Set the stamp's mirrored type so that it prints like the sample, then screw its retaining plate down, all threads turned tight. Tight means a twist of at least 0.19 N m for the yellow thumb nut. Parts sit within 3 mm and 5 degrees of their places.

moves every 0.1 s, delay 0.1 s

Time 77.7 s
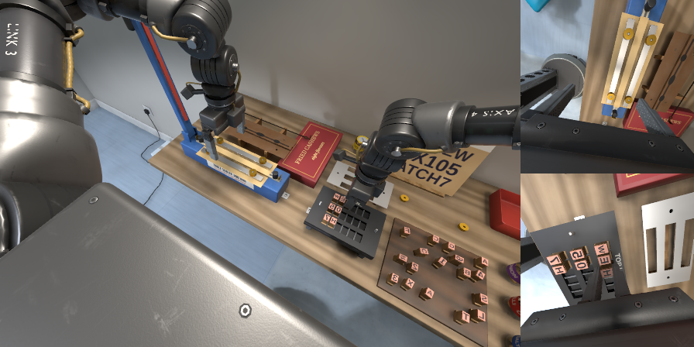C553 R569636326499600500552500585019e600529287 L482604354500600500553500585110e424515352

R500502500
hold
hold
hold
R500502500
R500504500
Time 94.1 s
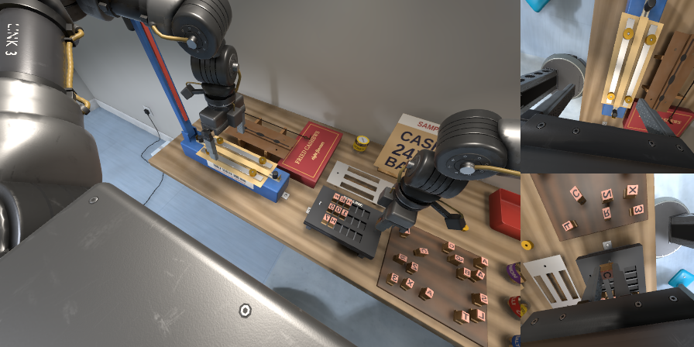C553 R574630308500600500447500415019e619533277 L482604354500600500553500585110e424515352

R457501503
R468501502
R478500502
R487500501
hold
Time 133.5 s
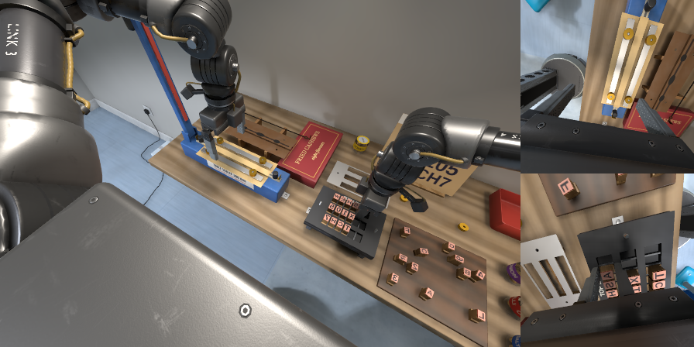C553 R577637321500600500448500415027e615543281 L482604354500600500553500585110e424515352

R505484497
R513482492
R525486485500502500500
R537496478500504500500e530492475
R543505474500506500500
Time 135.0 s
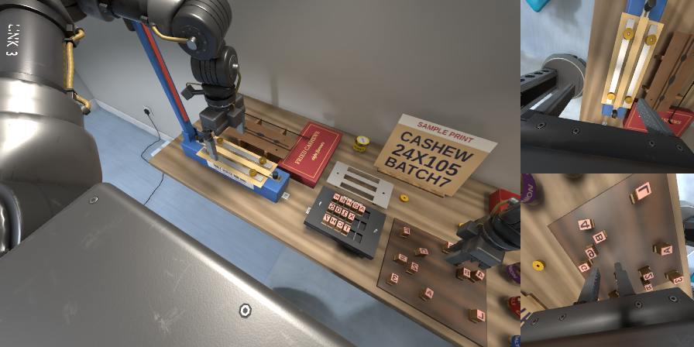C553 R632642288499600500429500430027e651543237 L482605354500600500553500585110e424515352

R535508479500505499500e508502477
R528506484500504499500
R519503489
R511502493500502500500
hold
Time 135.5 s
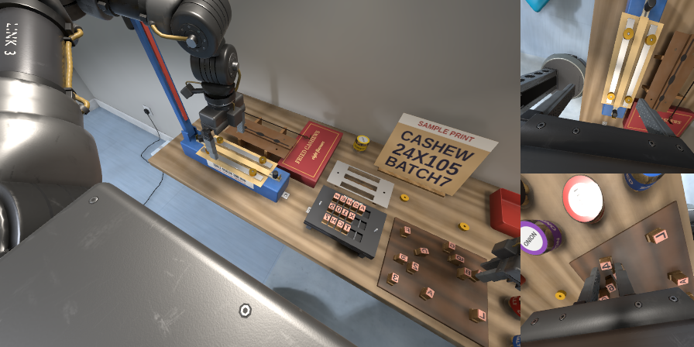C553 R646644281500600500425500434027e654544228 L482604354500600500553500585110e424514352

hold
hold
hold
hold
R500508500
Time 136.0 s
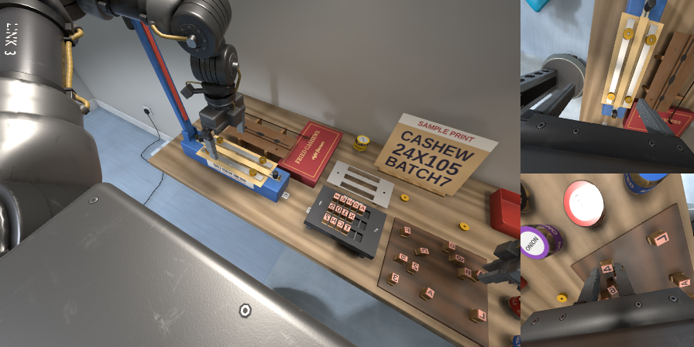C553 R646644280500600500424500435027e654544228 L482604354500600500553500585110e424514352

R500515500
R500515500
R500509501
R500504501
R500501500
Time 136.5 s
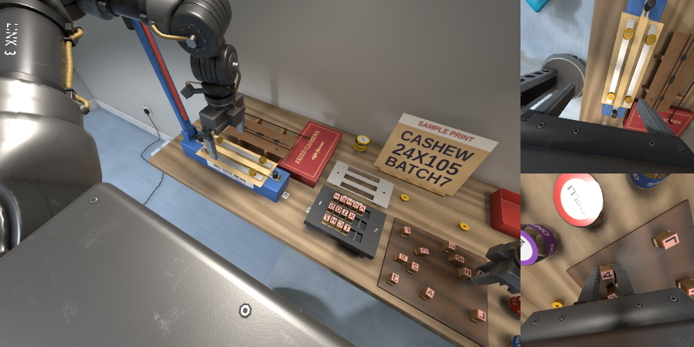C553 R646650281500600500424500435027e653547229 L482604354500600500553500585110e424514352

hold
R500500499500500500473
R500500500
hold
hold
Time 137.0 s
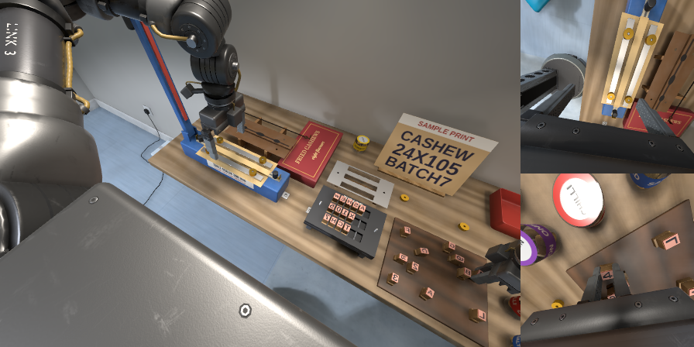C553 R646650281500600500424500435019e654547229 L482604354500600500553500585110e424514352

hold
R500497500
R500493500
R500484500
R499475500
R496464501499498500500
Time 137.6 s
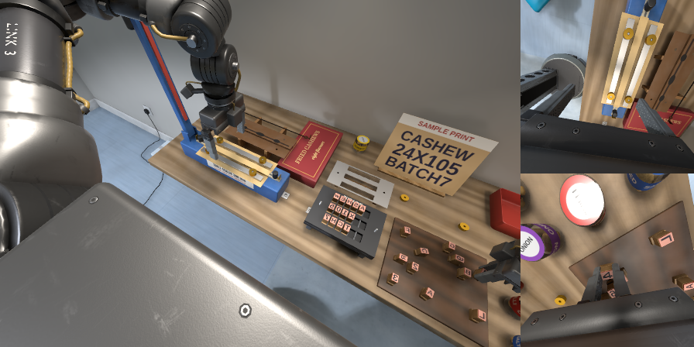C553 R645642281500600500425500434019e654544228 L482604354500600500553500585110e424514352

R490458504499497500500e498473500
R476463511500496500500e495475509
R461475517500495500500e492483520
R452489521499494500500e488493532
R450497523499494500500e486497536
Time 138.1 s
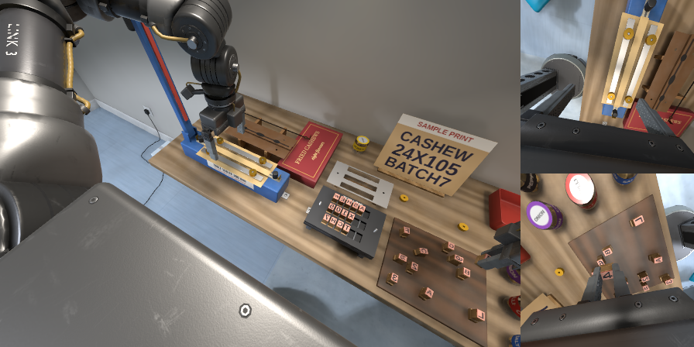C553 R631629287500600500430500429019e651535235 L482604354500600500553500585110e424515353

R449501523500494501500e483499538
R449501522500495501500
R449501521500495500500
R449501522500494500500
R449501523500494500500
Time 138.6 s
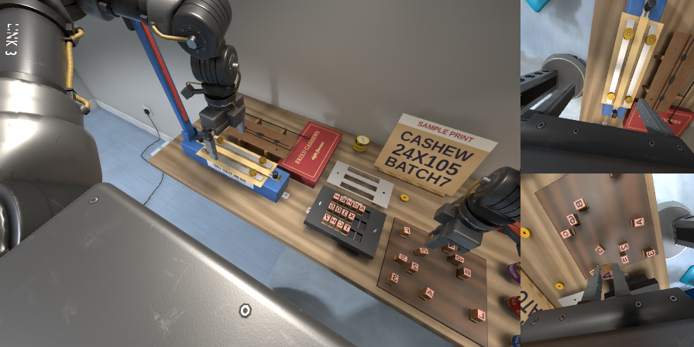C553 R605629298500600500437500422019e639535256 L482604354500600500553500585110e424515352

R450501522500494501500e468500539
R450501522501494501500
R452500521501495500500
R456501519500495500500
R464501516500496500500
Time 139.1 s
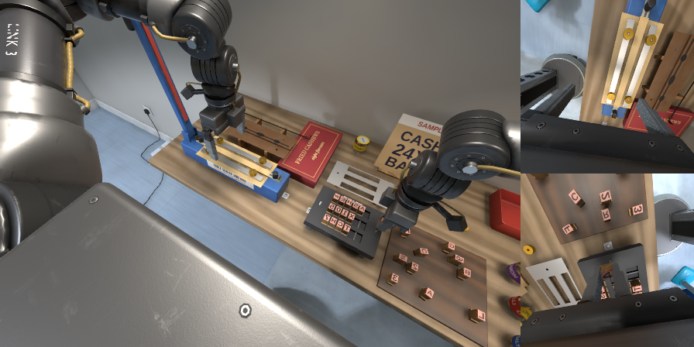C553 R578630310500600499446500416019e622536274 L482604354500600500553500585110e424515352

R475501511
R485500506500498500500
R493500502
hold
hold
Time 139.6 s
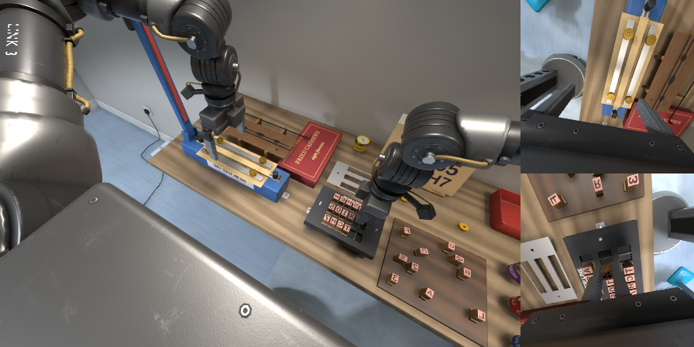C553 R572630312500600499448500415019e616537279 L482604354500600500553500585110e424515352

hold
hold
R501499500
hold
R501500500
R501500500
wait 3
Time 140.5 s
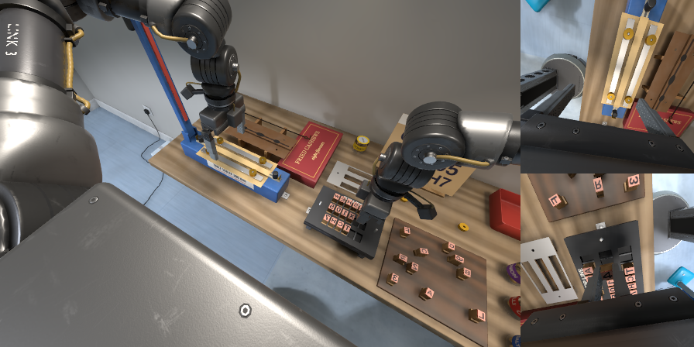C553 R572630313500600499448500415019e616537279 L482604354500600500553500585110e424515352

R499506500
R499512500501500500500
R499514500
R500511500
R500508500e499502501
R500506500
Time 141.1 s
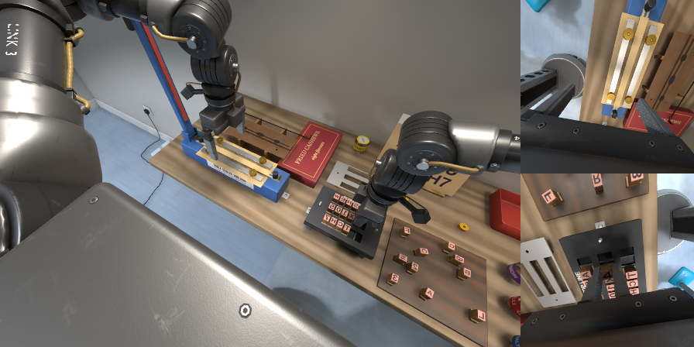C553 R572635313500600500448500415019e616541280 L482604354500600500553500585110e424515352

R500504499
R500504500
R500504500
R500504500
hold
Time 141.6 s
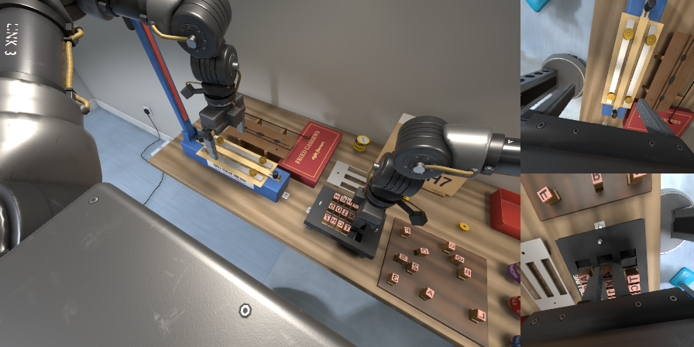C553 R572638313500600500448500415019e615542280 L482604354500600500553500585110e424515352

hold
hold
R500500500500500500510
R500500500500500500508
hold
hold
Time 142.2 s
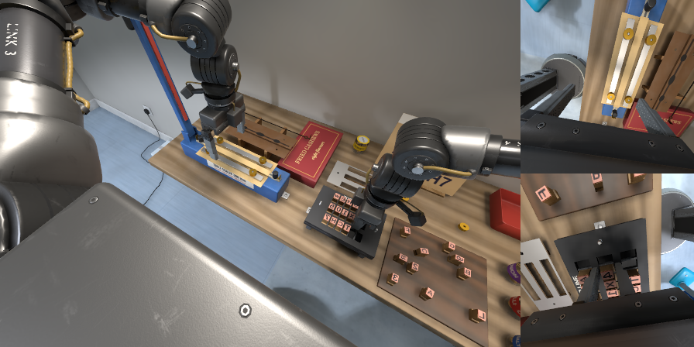C553 R572638313500600500448500415027e615542280 L482604354500600500553500585110e424515352

R500496499
R500489499
R505483498500498501500
R513482495500493501500
R522487492500484500500
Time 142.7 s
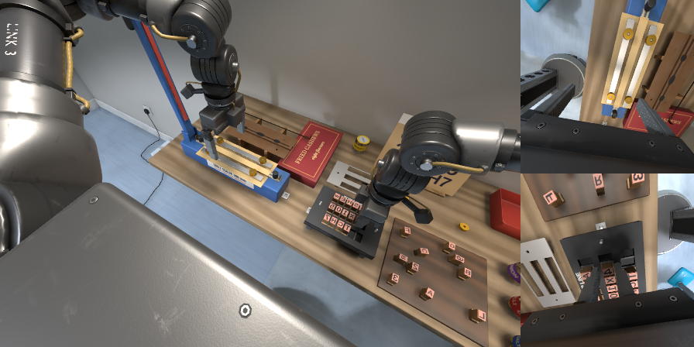C553 R574632312500600500452500412027e619538278 L482604354500600500553500585110e424515352

R527495490500473500500
R529502488500466500500
R529505488500463500500e517494484
R528506489500462500500
R528507489500462500500
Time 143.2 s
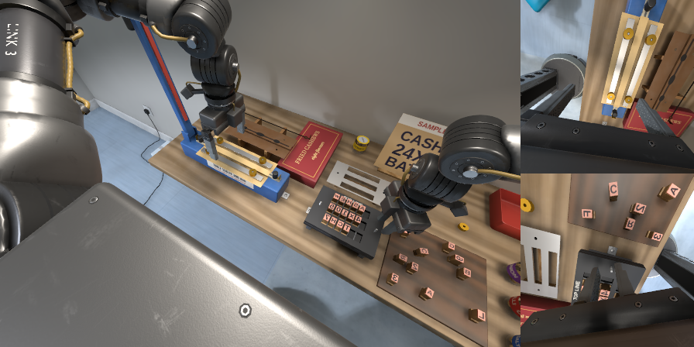C553 R588633306499600500508500400027e628534269 L482604354500600500553500585110e424515352

R528509489500462500500
R528509489500463499500
R527511490500463499500e510499488
R527512490500462500500e511500487
R526512490500462500500e512502486
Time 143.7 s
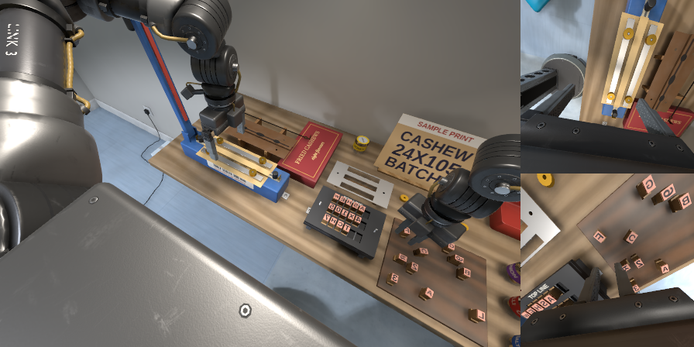C553 R604639300500600500573500432027e635535262 L482604354500600500553500585110e424515352

R526512490500463500500e514507484
R525512490500465500500e514510483
R521510492500470500500e512508485
R516508493500476500500e507504491
R511505495500483500500e505502494
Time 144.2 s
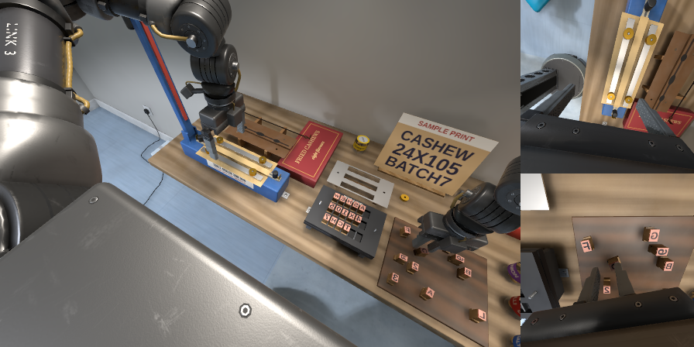C553 R615644296500600500598500478027e641538255 L482604354500600500553500585110e424515352

R506503497500490500500e504505495
R503501499
R501500500500499500500
hold
hold
hold
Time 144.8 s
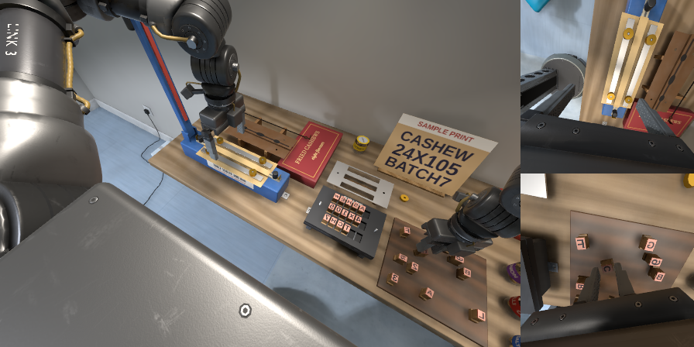C553 R616644296500600500599500485027e642539253 L482604354500600500553500585110e424515352

hold
hold
hold
R499500499
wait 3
R500509500e502512499
R500516500e503523498
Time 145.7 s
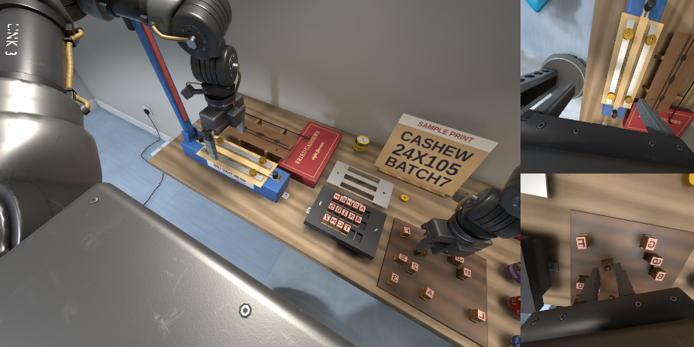C553 R616645296500600500599500485027e642541253 L482604354500600500553500585110e424515352

R501516500e501519500
R501510500500500500473
hold
hold
hold
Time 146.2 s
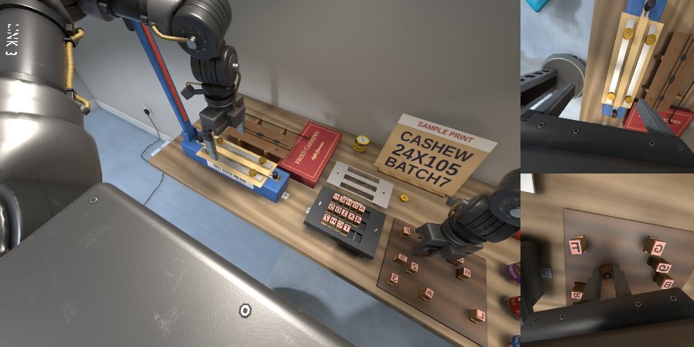C553 R616650296500600499599500484019e643546253 L482604354500600500553500585110e424515352

hold
R500498500
R500494500
R500484500
R499475500500501499500
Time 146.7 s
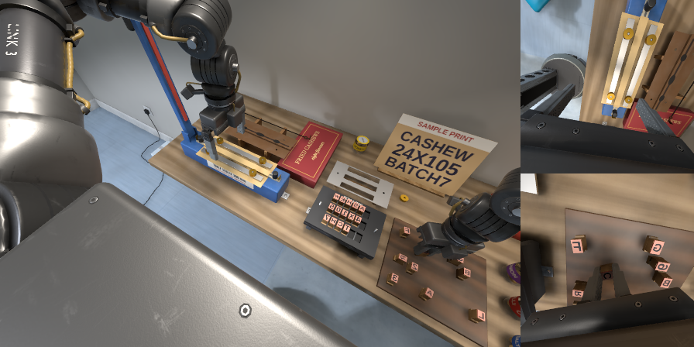C553 R616646296500600500599500484019e643544252 L482604354500600500553500585110e424515352

R498468500500508499500
R496465502500517500500
R492469506500527501500
R486477509500533500500
R480485513500536500500
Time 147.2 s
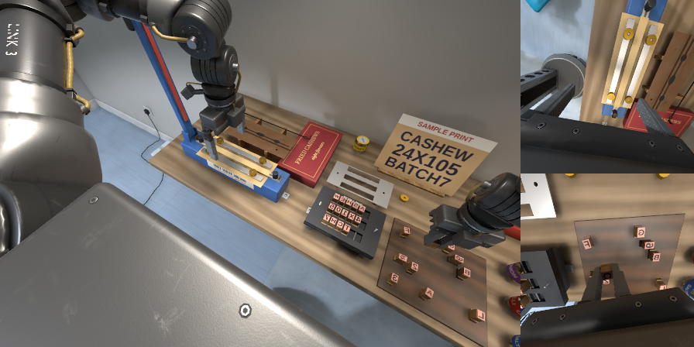C553 R613632298500600500587500451019e642536252 L482604354500600500553500585110e424515353

R477491515500536500500e486496519
R475496516499536500500
R475498517500537500500
R475500517500537500500
R475501516500536500500e481498522
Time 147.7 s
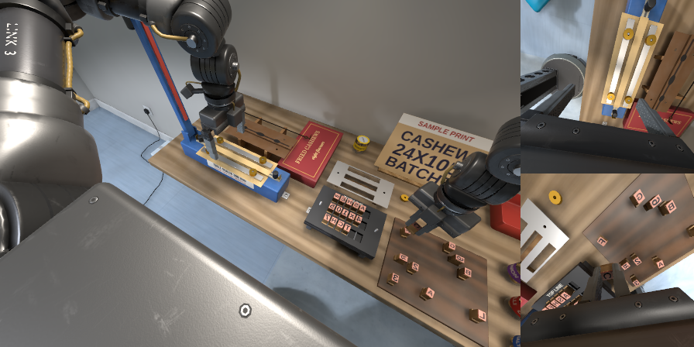C553 R599629307500600500533500406019e635536262 L482604354500600500553500585110e424514352

R475501517500536500500e481496521
R475500517501537500500e481502520
R474501516500537500500e480505520
R475501516500536500500e479499519
R478501514500531500500e481497516
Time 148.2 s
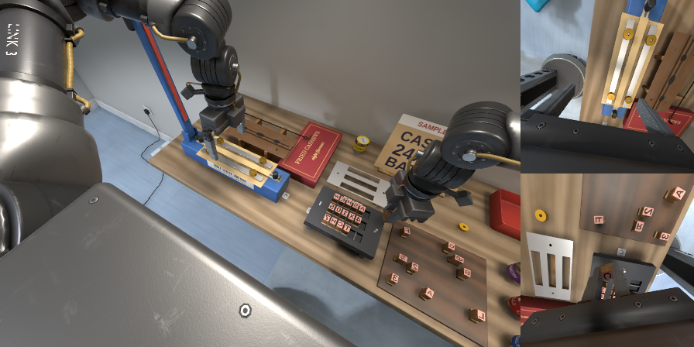C553 R586630316500600500470500405019e624536273 L482604354500600500553500585110e424515352

R483500512501525500500e485500512
R488501508500518500500
R493501504500512500500
R496500502500506500500
hold
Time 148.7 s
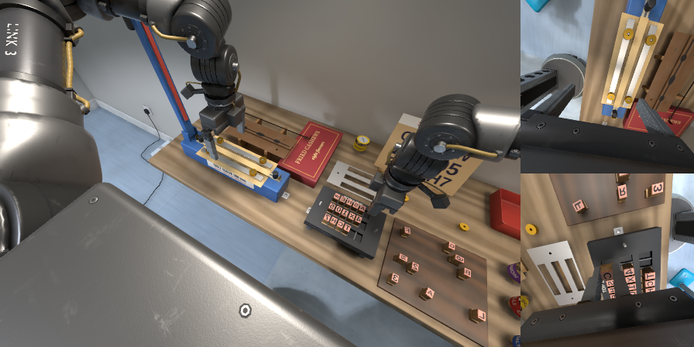C553 R581630319500600500448500415019e619537277 L482604354500600500553500585110e424515352

hold
hold
R500506499
R500513499
R500514500
R501511500
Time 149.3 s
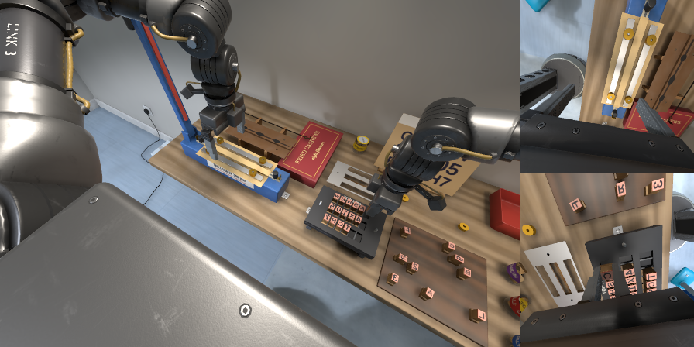C553 R581633319500600500448500415019e618540278 L482604354500600500553500585110e424515352

R500508500
R500506500
R500505500
R500505499
R500504500
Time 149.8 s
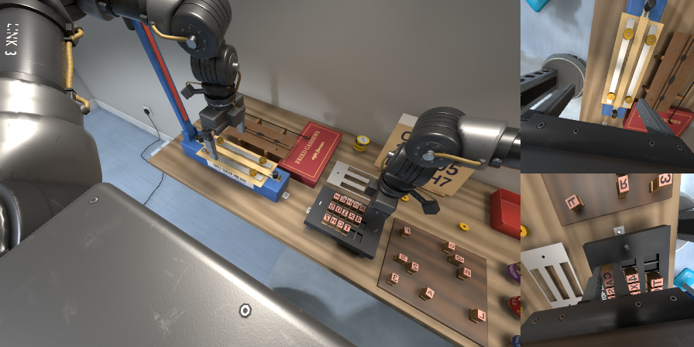C553 R581637319500600500448500415019e618542278 L482604354500600500553500585110e424515352

R500504500
hold
hold
R500501499500500501510
R500501499500500500508
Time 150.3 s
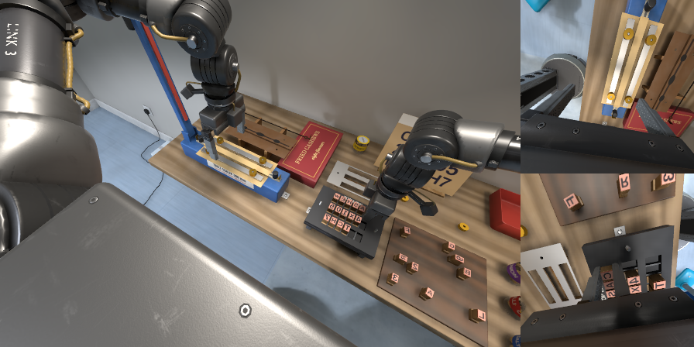C553 R581638319500600500448500415019e618543278 L482604354500600500553500585110e424515352

R500500500500500500500
R500499500
R500498500
R500494500
R501487499
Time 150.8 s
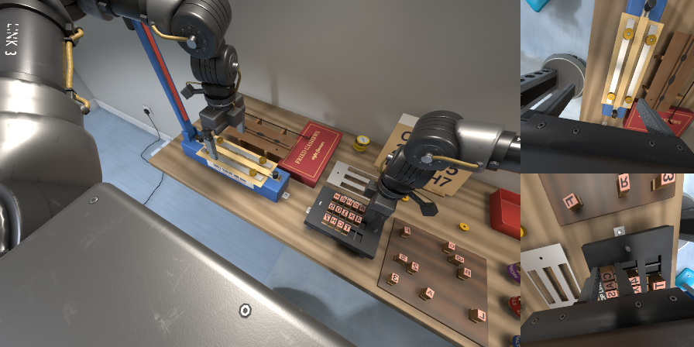C553 R581637319500600500448500415027e618542278 L482604354500600500553500585110e424515352

R505482493
R511482485
R519491474e524490479
R525502466e529497474
R528511463e531504471
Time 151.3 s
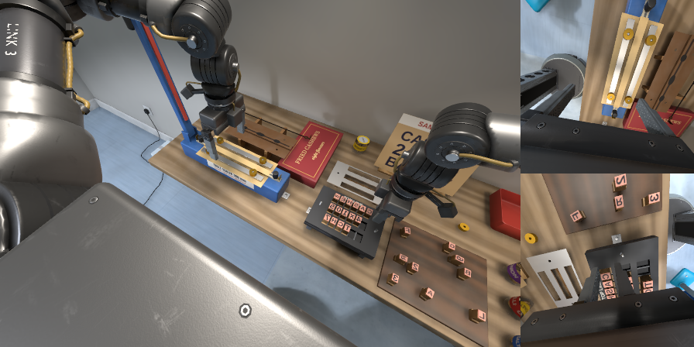C553 R587632311500600500448500415027e628538270 L482604354500600500553500585110e424515352

R527515462e530508470
R526518463
R524519465
R522518469
R519515475
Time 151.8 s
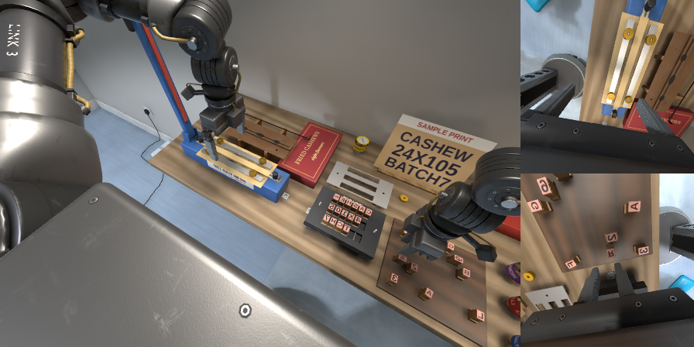C553 R600641292500600500448500415027e641544255 L482605354500600500553500585110e424515352

R514511482
R509507488
R503503494
hold
R500500500
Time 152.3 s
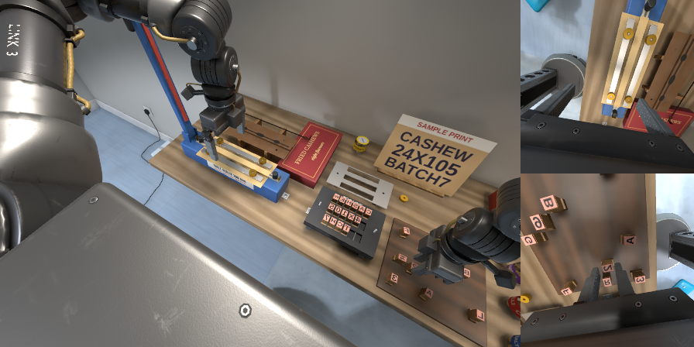C553 R605645285500600500448500415027e645547249 L482605354500600500553500585110e424515352

hold
hold
R500509500
R501516500
R501515500
R501509500
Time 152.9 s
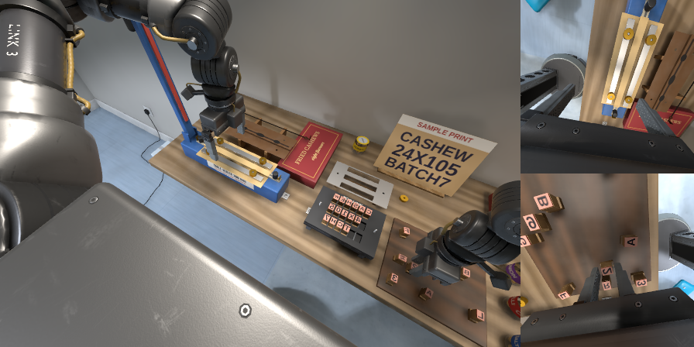C553 R606650285500600500448500415027e645550250 L482605354500600500553500585110e424515352

R500504499
hold
hold
R500500500500501500473
hold
